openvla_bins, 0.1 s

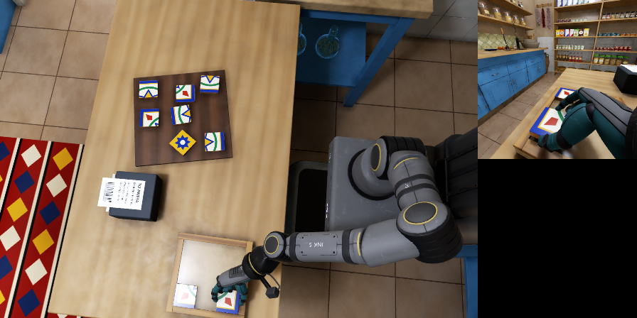R -27 353 928, -9 85 51, -99 -12 3, 34, tips 13 7 104, 12 70 105, 5 37 53. Base. Camera 1032, -1 -26 -97

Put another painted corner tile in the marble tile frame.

128 129 130 128 128 128 60 128 128 128 128 128 128 128 128 128 128 128 128
